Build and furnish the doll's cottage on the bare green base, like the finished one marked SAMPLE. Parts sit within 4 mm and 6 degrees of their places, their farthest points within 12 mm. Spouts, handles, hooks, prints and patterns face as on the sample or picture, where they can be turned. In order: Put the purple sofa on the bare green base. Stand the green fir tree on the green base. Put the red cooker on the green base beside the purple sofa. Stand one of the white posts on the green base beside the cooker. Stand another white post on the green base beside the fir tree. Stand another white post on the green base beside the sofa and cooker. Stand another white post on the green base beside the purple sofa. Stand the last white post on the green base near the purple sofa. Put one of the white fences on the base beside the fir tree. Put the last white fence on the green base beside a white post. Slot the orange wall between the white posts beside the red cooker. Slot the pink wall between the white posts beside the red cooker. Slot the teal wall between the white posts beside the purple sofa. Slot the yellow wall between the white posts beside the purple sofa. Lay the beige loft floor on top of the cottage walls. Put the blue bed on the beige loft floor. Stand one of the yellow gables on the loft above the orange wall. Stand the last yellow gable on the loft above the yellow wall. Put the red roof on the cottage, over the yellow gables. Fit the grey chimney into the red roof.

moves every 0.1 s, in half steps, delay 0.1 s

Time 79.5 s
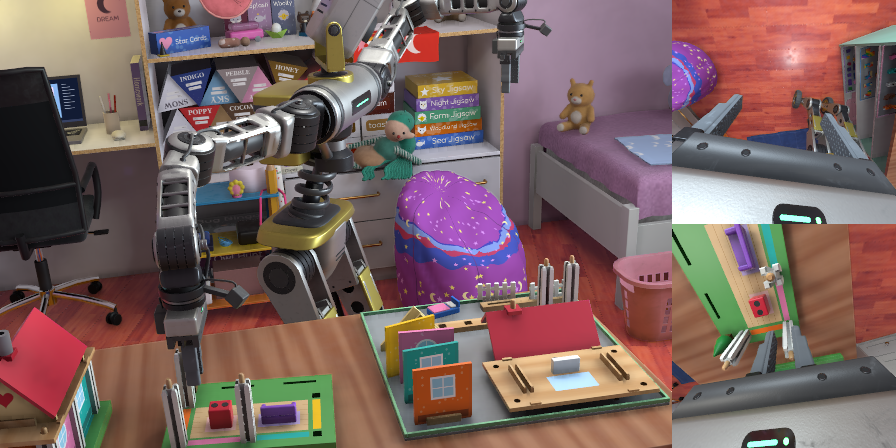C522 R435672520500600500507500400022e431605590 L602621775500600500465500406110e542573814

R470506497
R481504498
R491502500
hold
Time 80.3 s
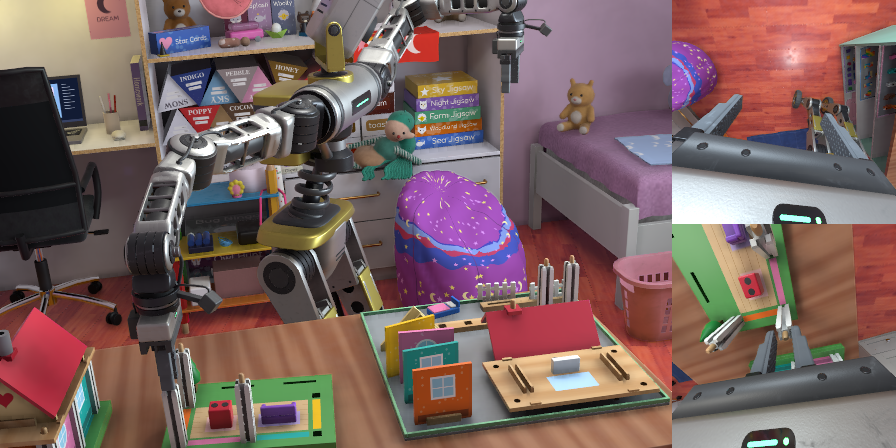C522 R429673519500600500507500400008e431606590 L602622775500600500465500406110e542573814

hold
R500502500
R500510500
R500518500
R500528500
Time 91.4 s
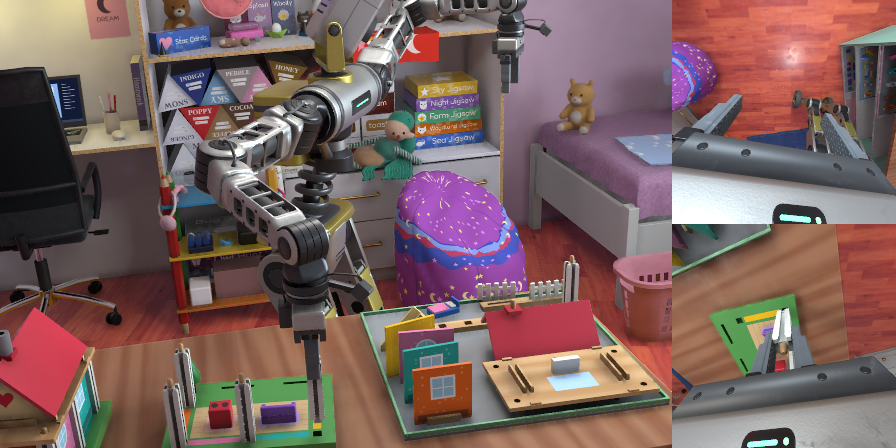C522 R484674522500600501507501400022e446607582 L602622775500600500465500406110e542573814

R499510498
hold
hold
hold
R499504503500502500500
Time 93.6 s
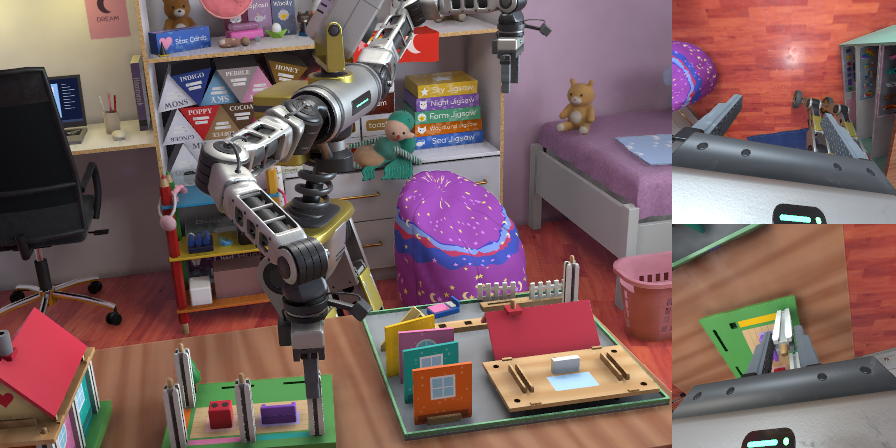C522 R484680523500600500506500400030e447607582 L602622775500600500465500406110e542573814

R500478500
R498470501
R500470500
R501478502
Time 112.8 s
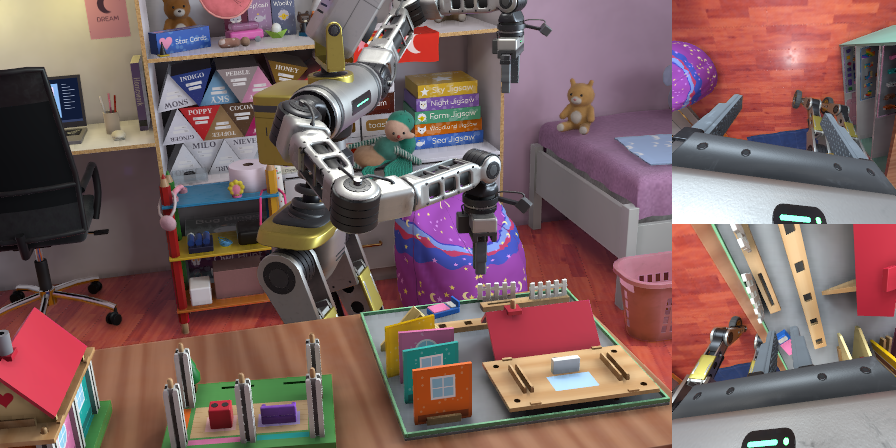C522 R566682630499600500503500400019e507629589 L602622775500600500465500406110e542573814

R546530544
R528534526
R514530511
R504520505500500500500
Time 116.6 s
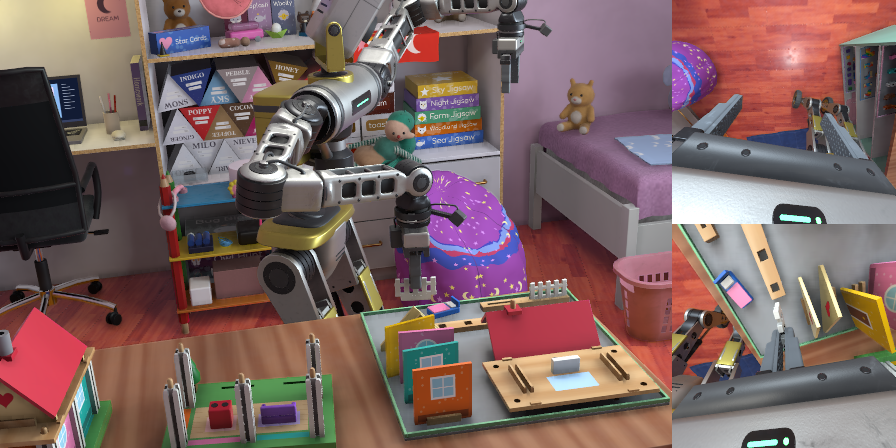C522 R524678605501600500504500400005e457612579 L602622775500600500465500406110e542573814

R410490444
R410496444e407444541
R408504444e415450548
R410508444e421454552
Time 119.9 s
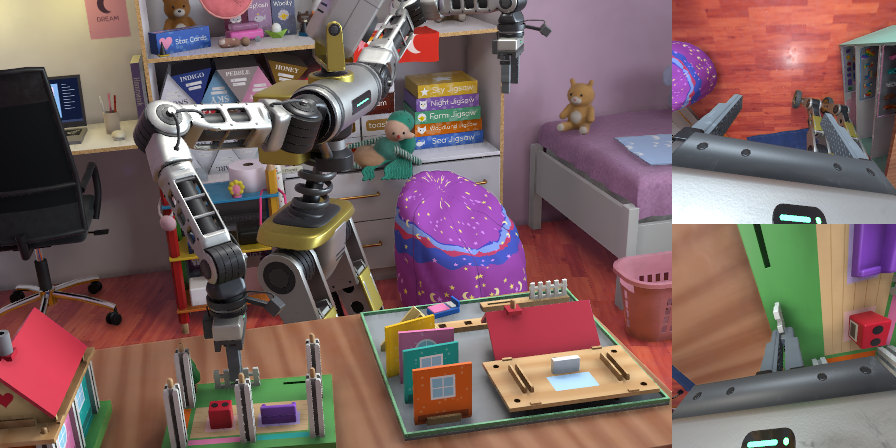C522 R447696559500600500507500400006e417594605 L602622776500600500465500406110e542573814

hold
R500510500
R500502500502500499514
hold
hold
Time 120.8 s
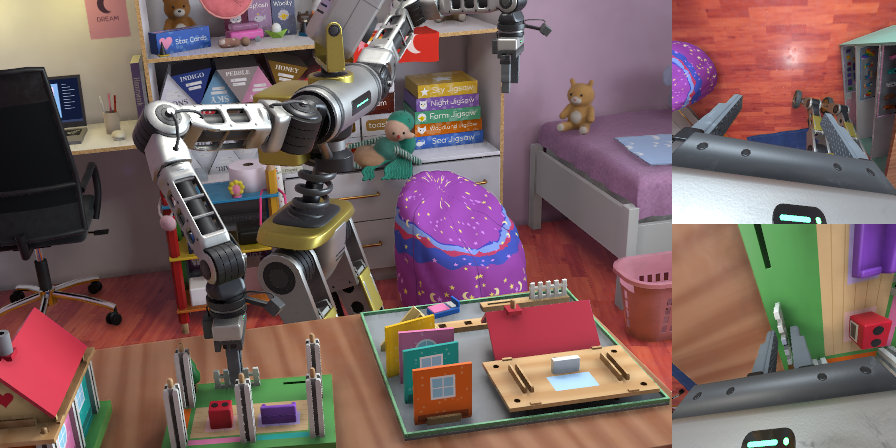C522 R447695559500600500507500400019e416594606 L602621775500600500465500406110e542573814

R515444508
R533436517499498498500
R562454532501498497500e496484511
R586478545500498496500e505496496
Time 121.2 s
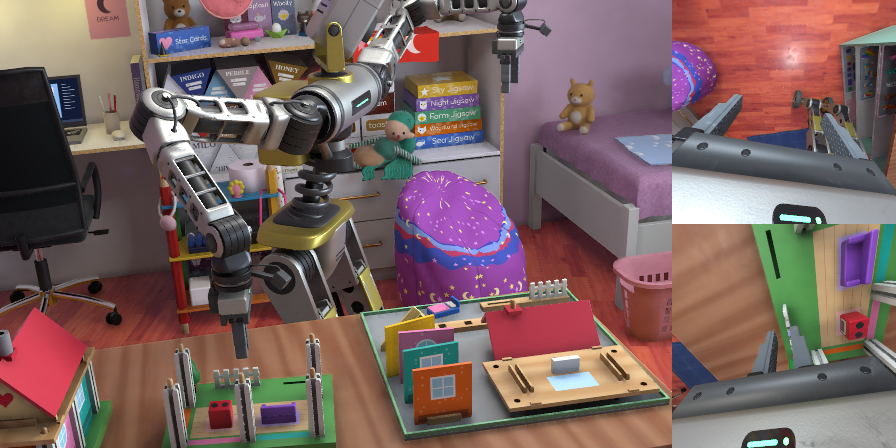C522 R454683563501600500507500400019e415589609 L602621775500600500465500406110e542573814

R600492549500498496500
R601494551502498495500
R601494551502498495500
R599496552502498495500
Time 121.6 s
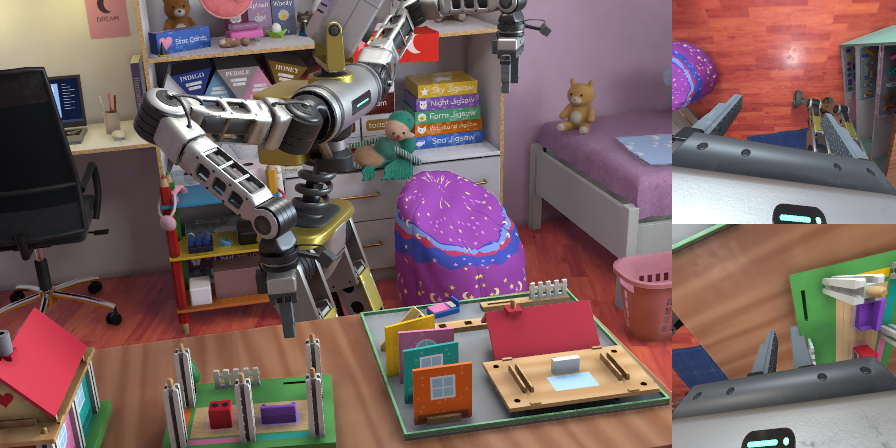C522 R476681574505600500509500400019e419589604 L602622775500600500465500406110e542573814

R599496552502498495500e529526459
R600494549500498496500
R600494549499500494500
R599494552501500493500
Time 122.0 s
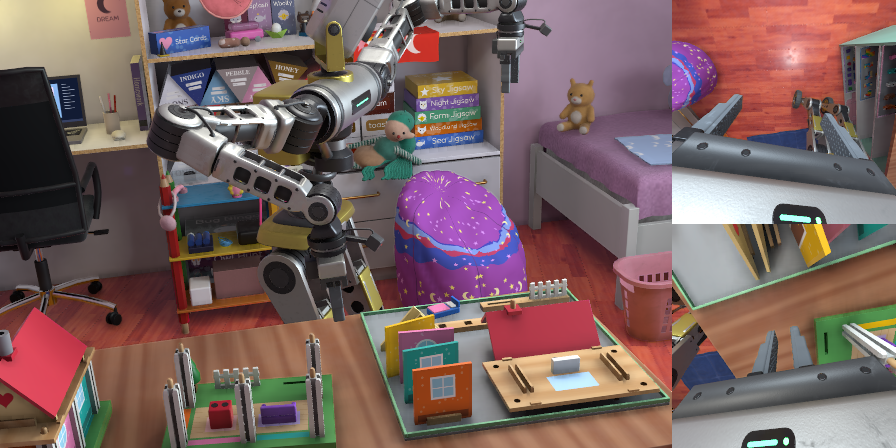C522 R498680585509600500510500401019e428595594 L602622775500600500465500406110e542573814

R599494552502498495500
R601494551502498495500
R600494549502498495500
R600494549500498496500
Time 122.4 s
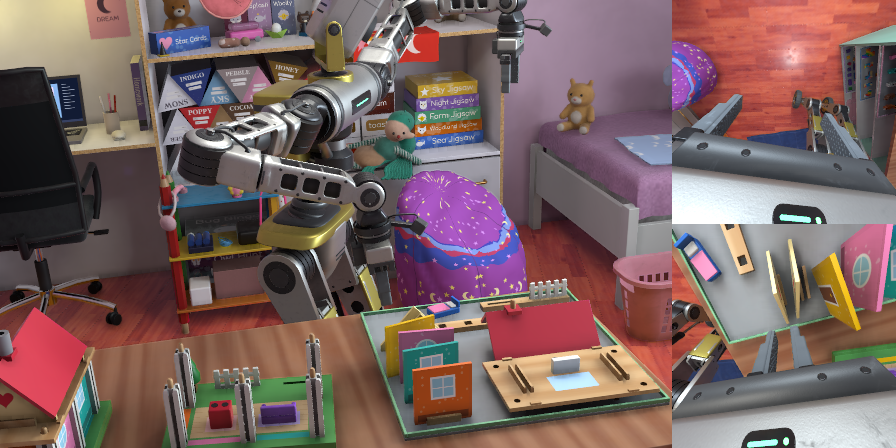C522 R520678596512599502512500401019e444605583 L602622775500600500465500406110e542573814

R601498551499498494500
R601502551
R598504550502498495500
R598504550501498493500
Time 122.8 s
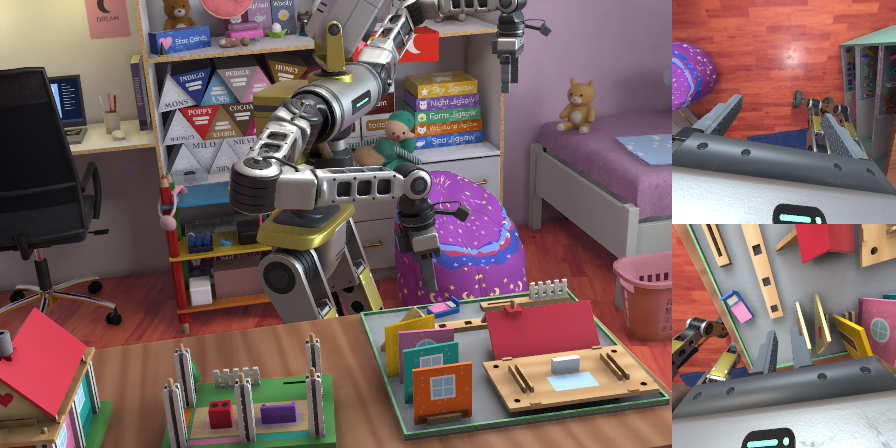C522 R541678607516599502513500401019e467617578 L602622775500600500465500406110e542573815

R599506552501498493500e605532505
R599506552
R600506549500498496500
R601506551501498493500
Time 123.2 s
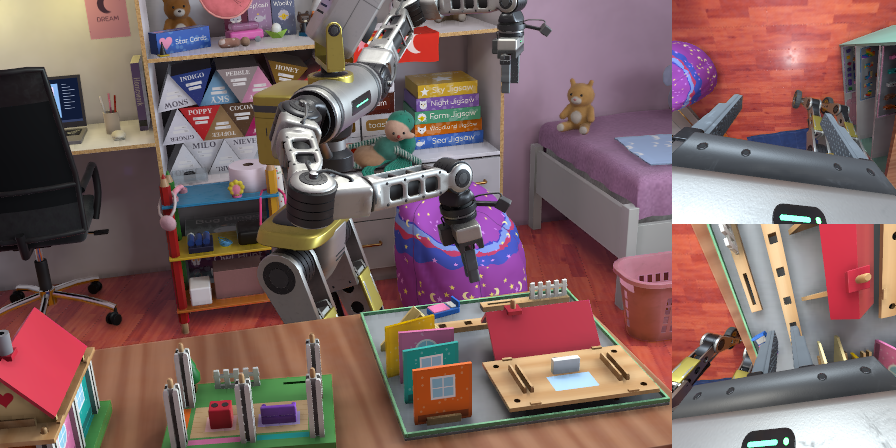C522 R563680618519598503514500401019e490623581 L602622775500600500465500406110e542573814

R599504552501498493500
R598506550500498496500
R597506548500498496500
R592506547501498493500
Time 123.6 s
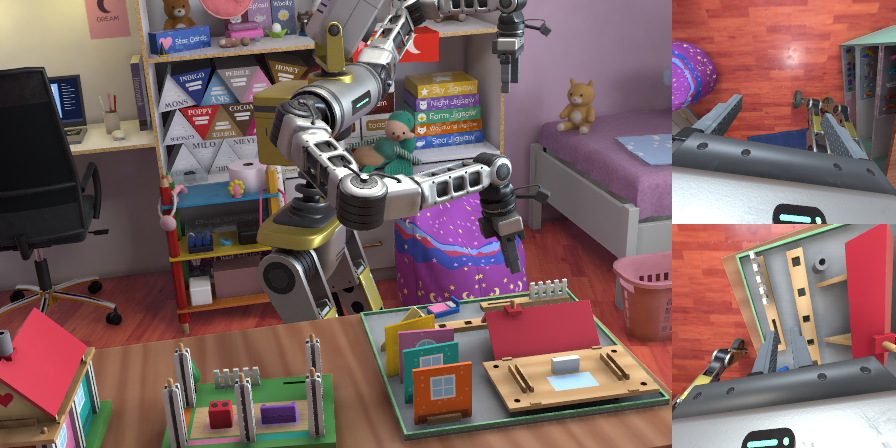C522 R585681629522597504516500401019e510628590 L602622775500600500465500406110e542573814

R580514541501498493500
R564524531500498496500
R540530518
R518530509
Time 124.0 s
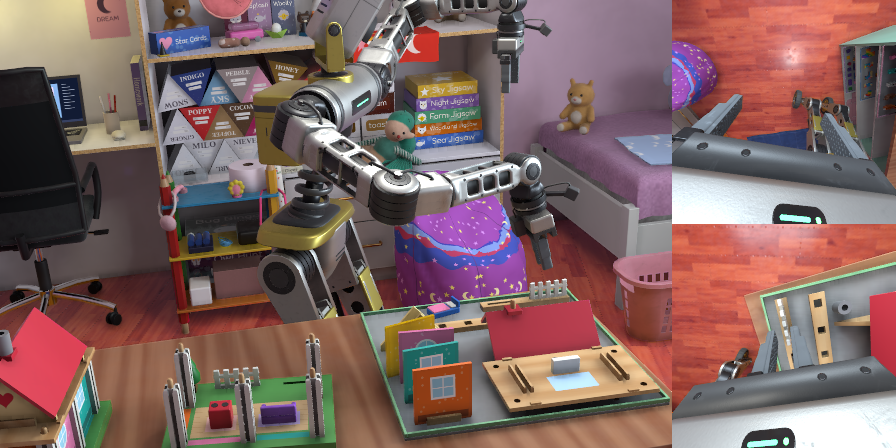C522 R599685636525597504517500401019e522630600 L602622775500600500465500406110e542573814

R506522504
R503510501
hold
hold
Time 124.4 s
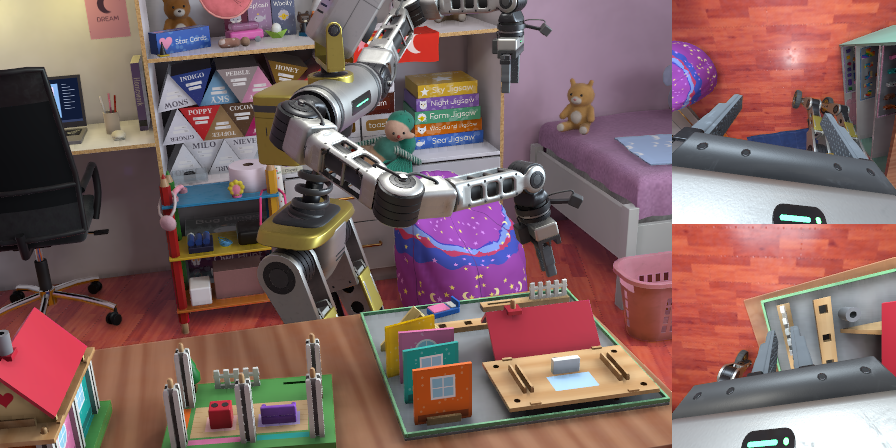C522 R600688637525597504517500401019e522631601 L602622775500600500465500406110e542573814

R500510496
R501520493
R502532495502500499500
R500538500
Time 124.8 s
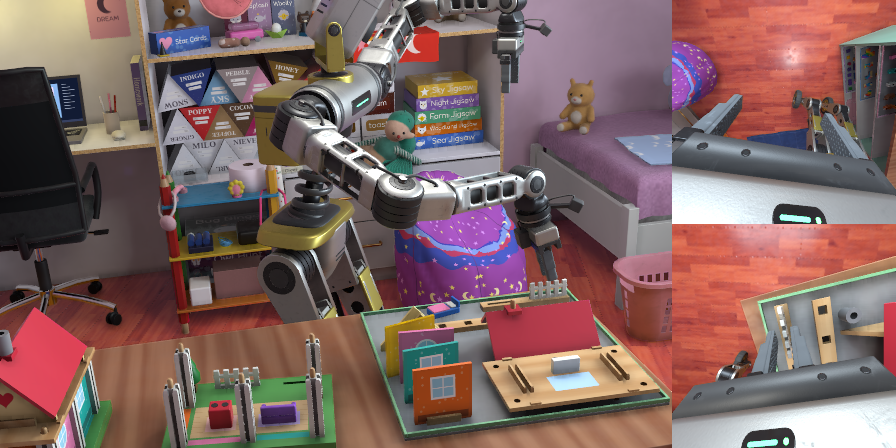C522 R600692636526597505517500401019e522633601 L602622775500600500465500406110e542573814

R500534500
R500522500
R500510500
hold
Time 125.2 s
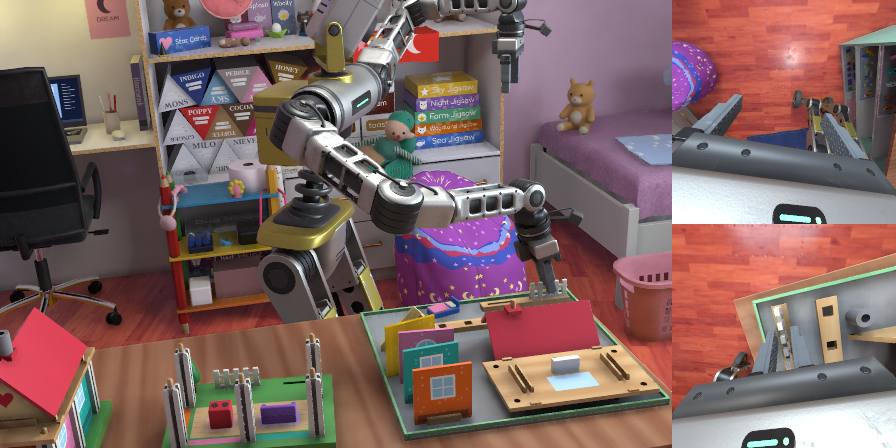C522 R600698636526596505517501401019e521635602 L602622775500600500465500406110e542573814

R500500500
R500500500500500500481
hold
hold
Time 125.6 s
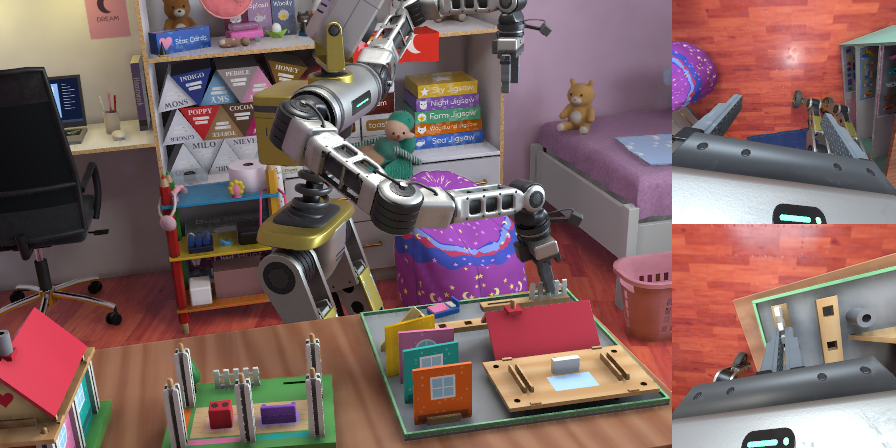C522 R600698636526596505517501401005e521635602 L602622775500600500465500406110e542573814

hold
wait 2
R500484500
R497466499
R487450491
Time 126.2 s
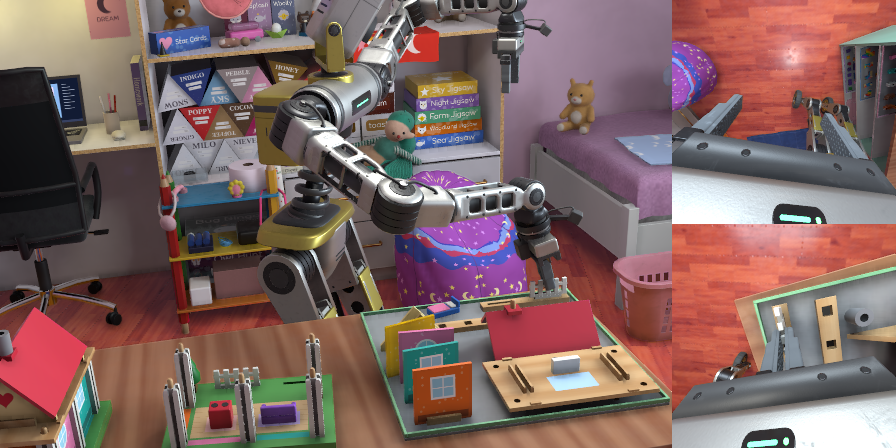C522 R600694636526596505517500401005e521634601 L602622775500600500465500406110e542573814

R472448483
R449456469500502500500
R427468455
R413478449500502500500
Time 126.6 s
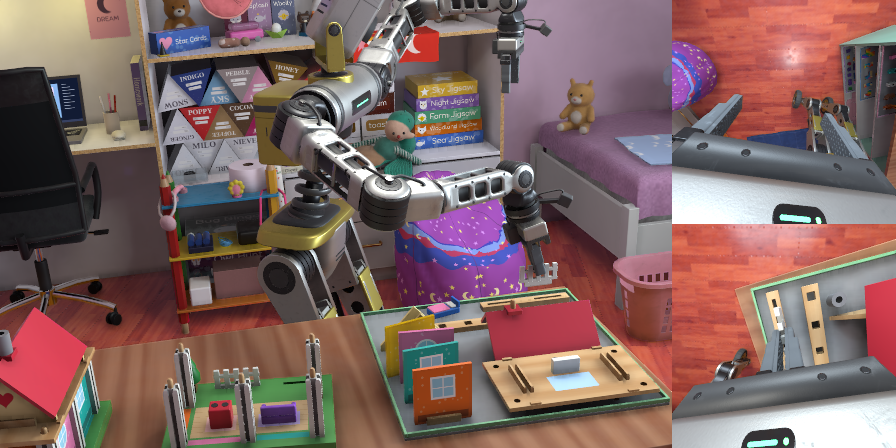C522 R589684629527596504516500401005e512630592 L602622775500600500465500406110e542573814

R410480448
R412480447501502502500
R411480445
R409482446501502502500
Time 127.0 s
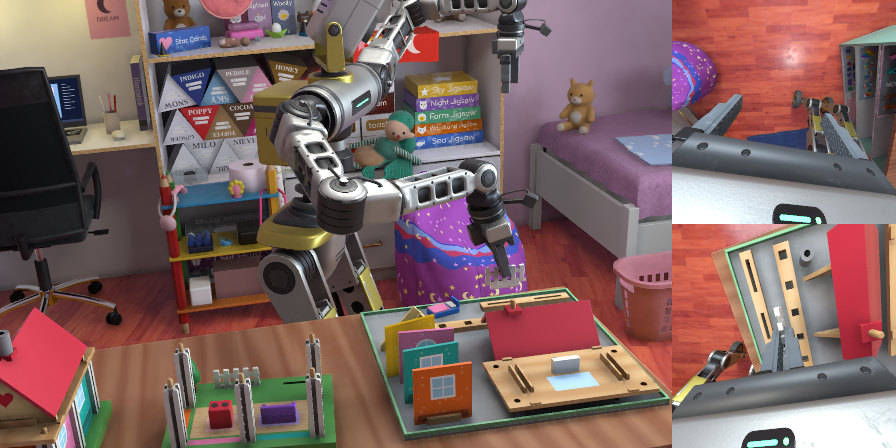C522 R572680619527596504514500401005e497627584 L602622775500600500465500406110e542573814

R411480445
R412480447498502501500
R412480447
R411480445500502500500
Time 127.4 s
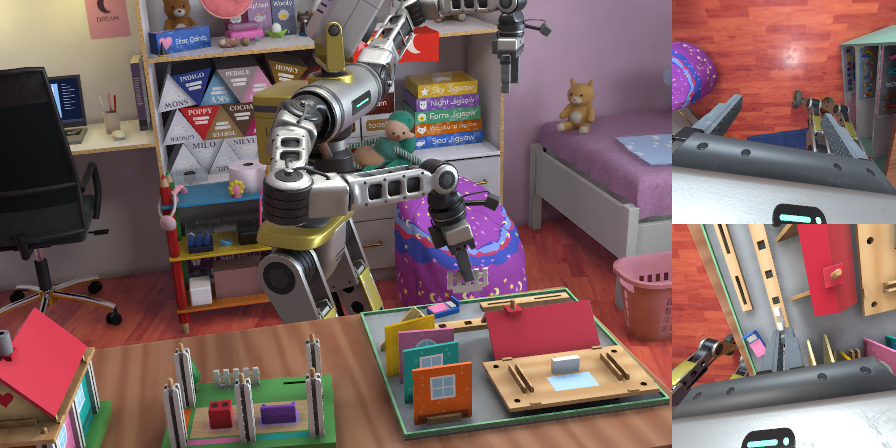C522 R550675606526596503513500401005e469617578 L602622775500600500465500406110e542573814

R409482446
R409488446501502502500
R411494445501504502500
R411500445e405452537
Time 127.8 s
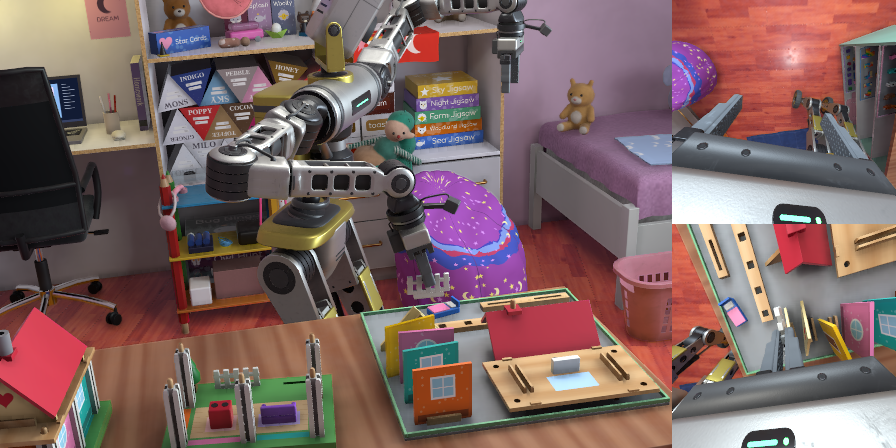C522 R530673594526596503511500401005e446606583 L602622775500600500465500406110e542573814

R408506444500502500500
R411514445
R411520445
R411522445498502501500
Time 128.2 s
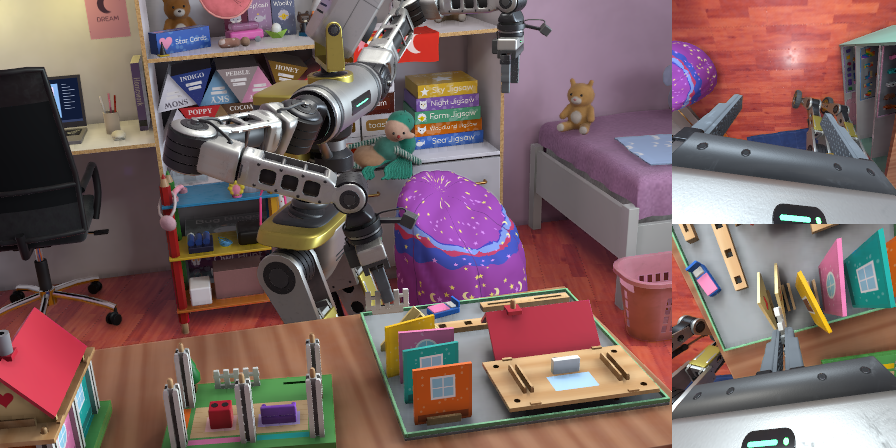C522 R513675584527596503510500400005e433599590 L602622775500600500465500406110e542573814

R409522446
R410524448501502502500e462486536
R412524447501502502500e468496531
R416522447500502500500e473500527
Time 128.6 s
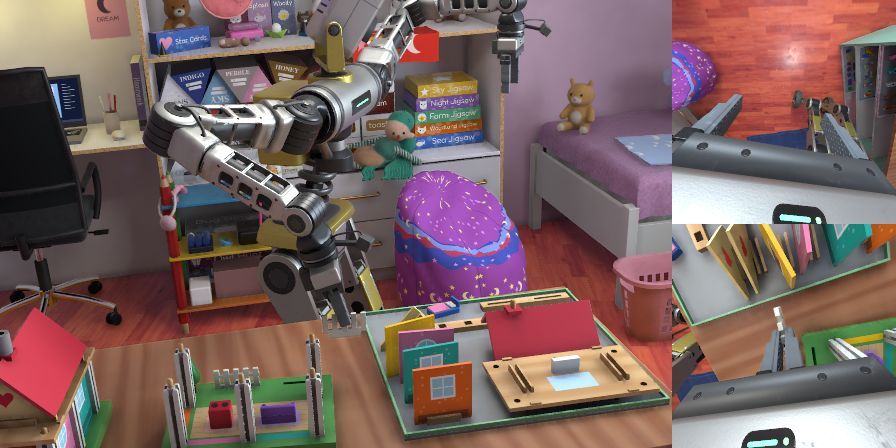C522 R491680571526596503508501400005e421593600 L602622775500600500465500406110e542573814

R420522450
R432530460
R448538470498502501500
R471536481
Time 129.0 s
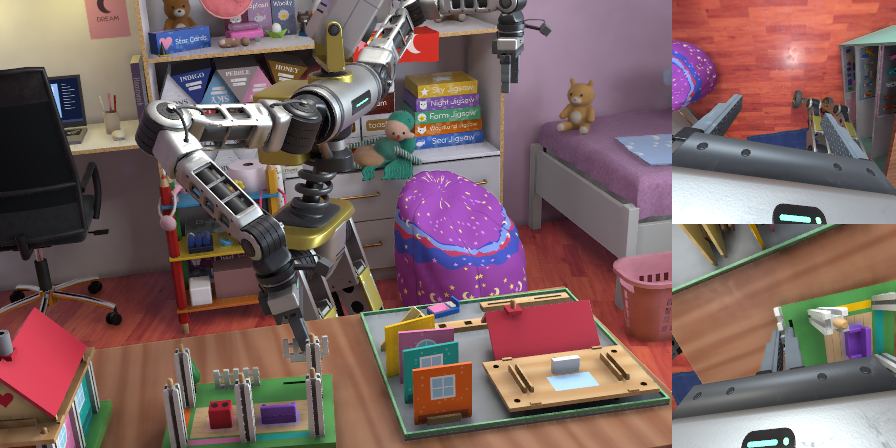C522 R476687562527596502507500400005e418594603 L602622775500600500465500406110e542573814

R487532491
R496520497
R500510500
hold
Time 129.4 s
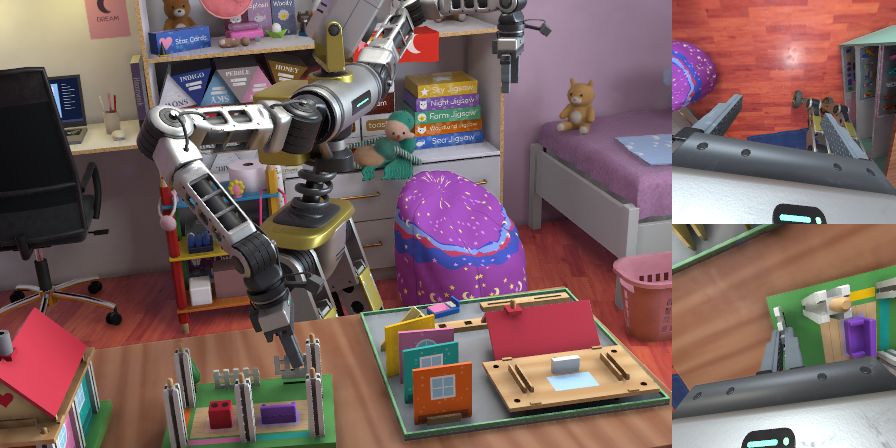C522 R474692561526596502506500400005e419596602 L602622775500600500465500406110e542573814

hold
hold
R503502501503500501500
R503506501
R503510501
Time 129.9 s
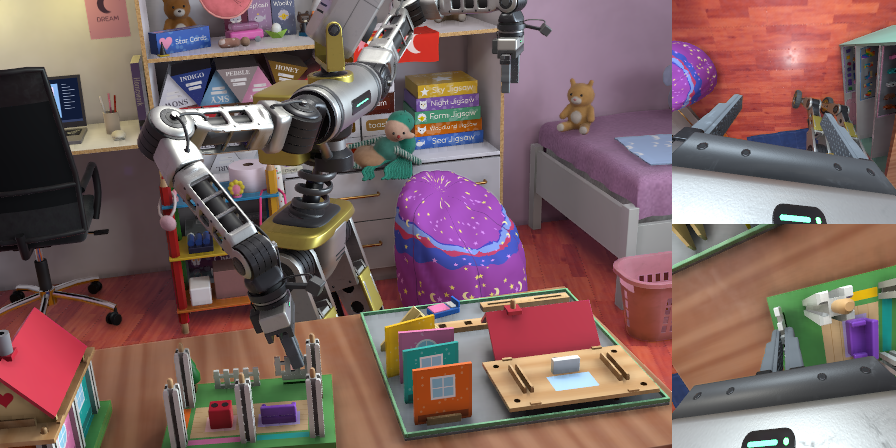C522 R475692561526597503506501400005e420596601 L602622775500600500465500406110e542573814

R500514500
R500516500
R500518500
R501522502
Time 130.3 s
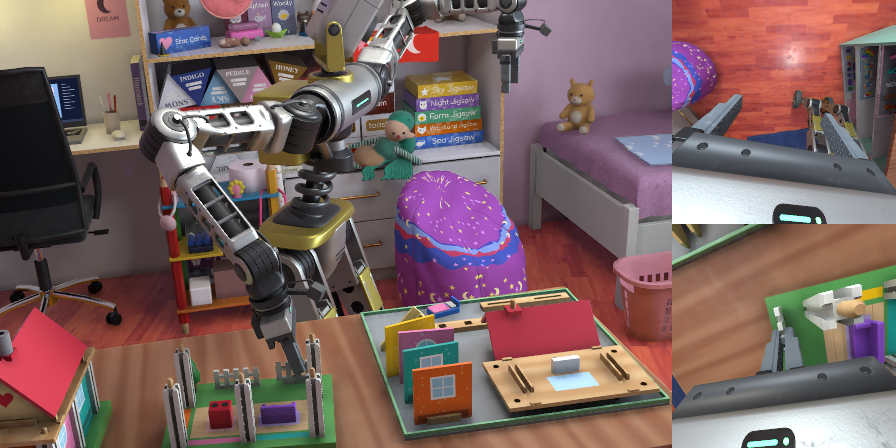C522 R475695561526596502506501400005e421597600 L602622775500600500465500406110e542573814

R499524503
R499518503
hold
hold
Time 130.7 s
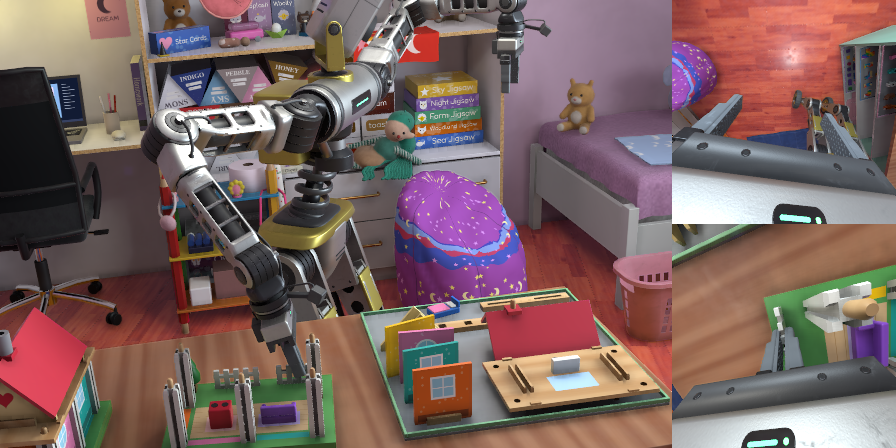C522 R475696561526596502506500400005e422597599 L602622776500600500465500406110e542573815

hold
R499510503
R499502503501500502514
R499500503
R501500502
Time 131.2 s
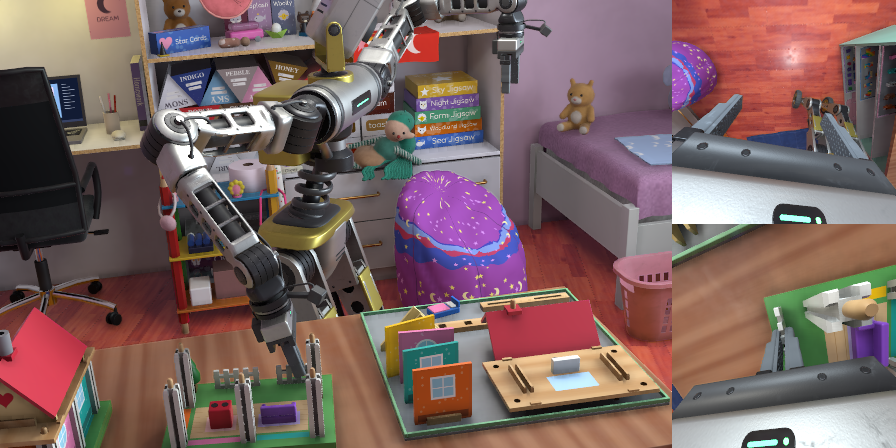C522 R475696561526597502506500400019e421597599 L602622775500600500465500406110e542573814

Re498506501
R500496500
R500482500
R500462500
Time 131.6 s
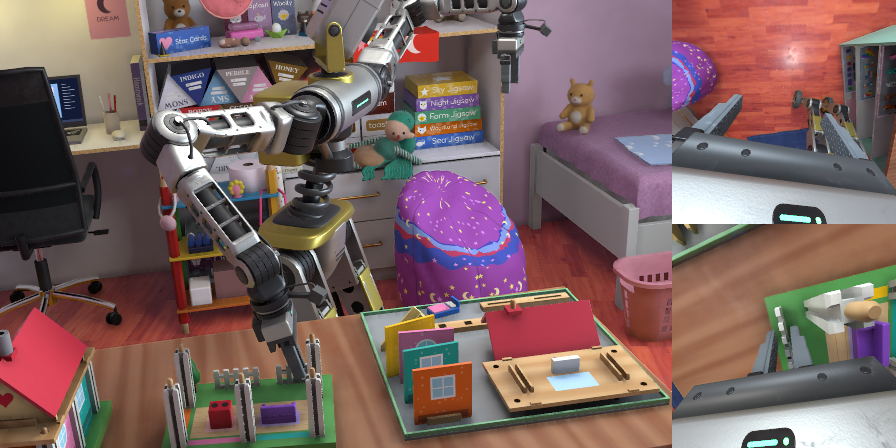C522 R475695561526597502506501400019e421597600 L602622775500600500465500406110e542573814

R501438497
R504420498
R511408495501498502500e485482523
R523406489502498504500
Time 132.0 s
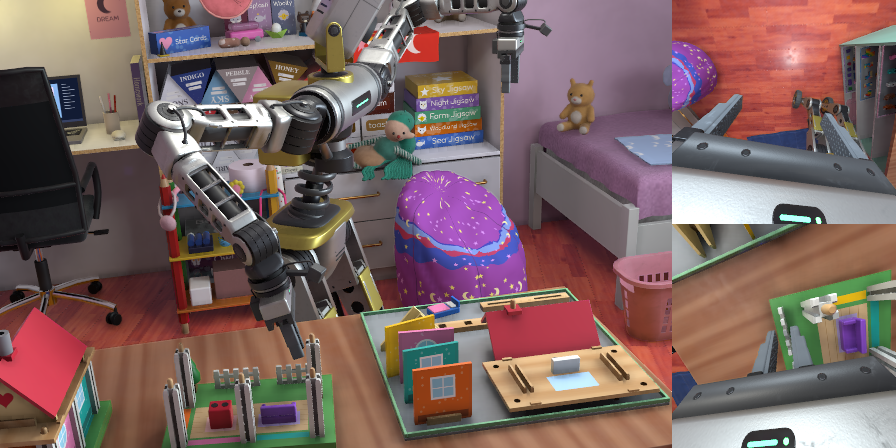C522 R475681561525597502506500400019e417592605 L602621775500600500465500406110e542573814

R549422476501498506500
R572448469500496509500
R588476462498494510500
R595496458498494510500
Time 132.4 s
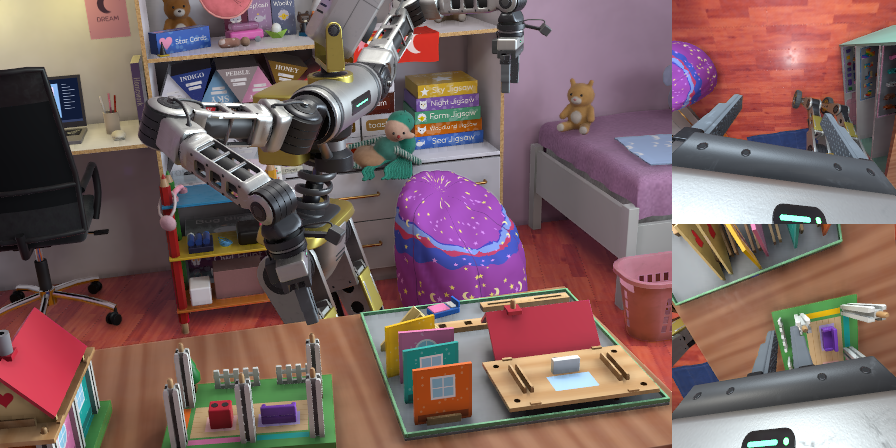C522 R487666555520598503509501400019e425593597 L602622775500600500465500406110e542573814

R597508457499496512500
R595510458499496512500
R595508458497494512500
R595508458496494511500
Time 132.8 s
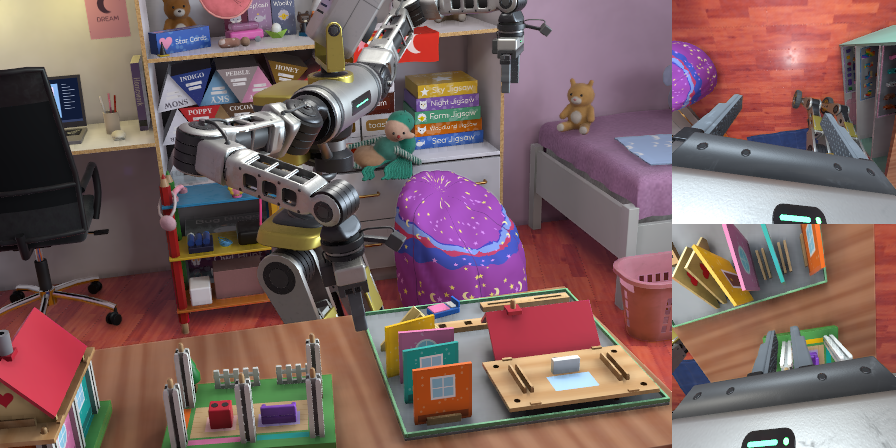C522 R508667546511599503513501401019e445604583 L602622775500600500465500406110e542573814

R593508459496494511500
R589508459496494511500e617550479
R577516467497496508500
R562522472496496506500
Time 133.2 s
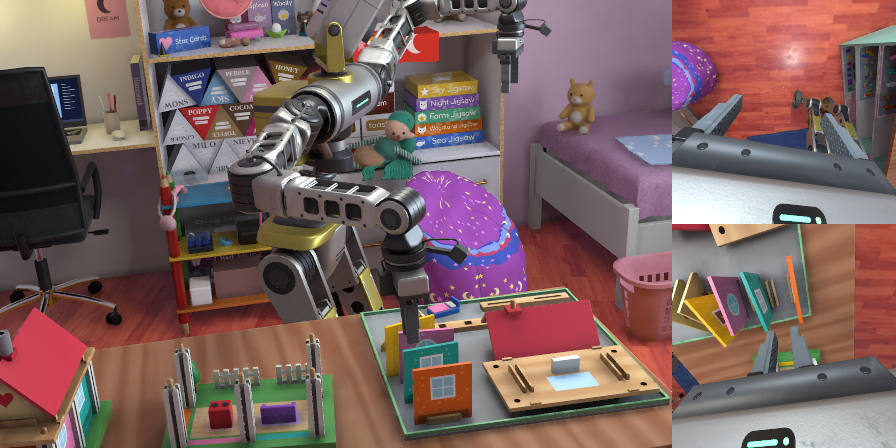C522 R526669538504600502516502401019e464614578 L602622775500600500465500406110e542573814

R538530482
R518528491497498504500
R505520496498500501500
R502510499
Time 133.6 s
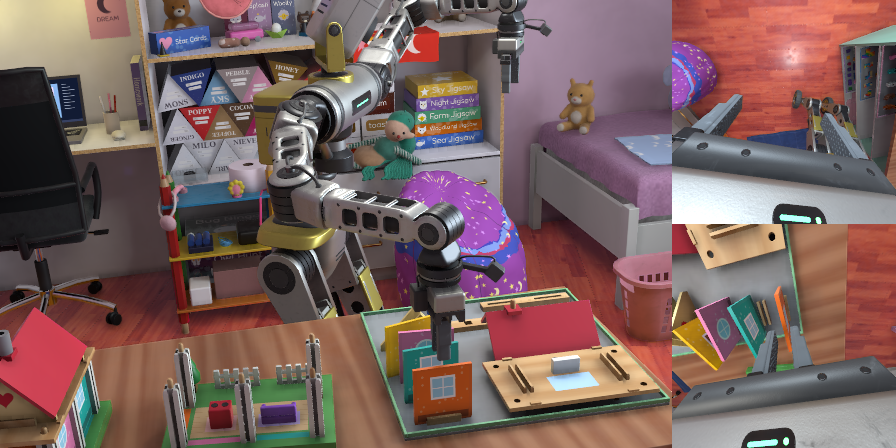C522 R535675534500600501518501402019e478619578 L602622775500600500465500406110e542573814

hold
R500500500
hold
hold
R500510500
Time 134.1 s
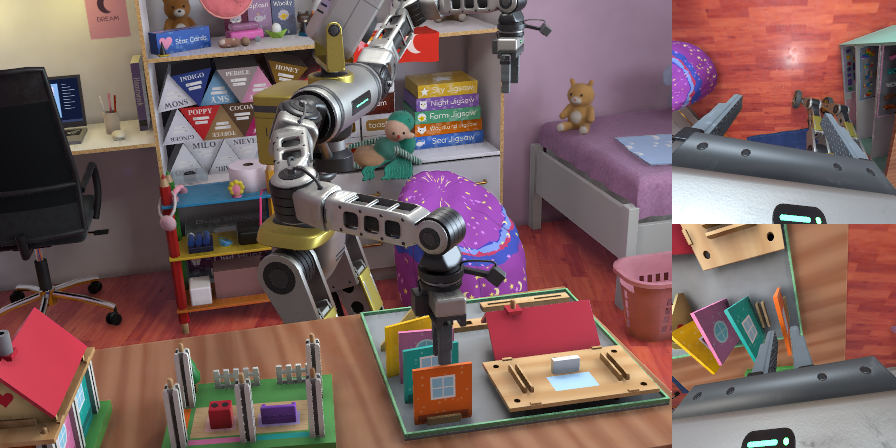C522 R535676534500600501518501402019e478619578 L602622775500600500465500406110e542573814

R498520501498500501500
R498532501
R500538500
R500534500
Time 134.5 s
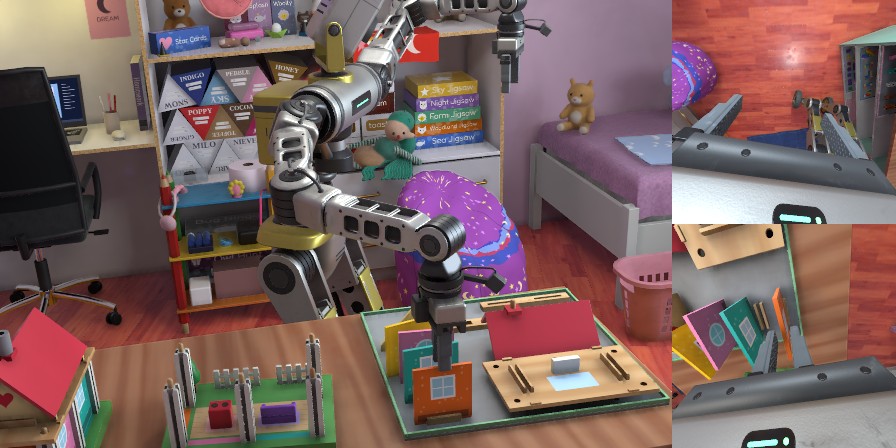C522 R535681534500600500518500402019e478621579 L602622775500600500465500406110e542573814

R500522500
R500510500
R500504500
hold
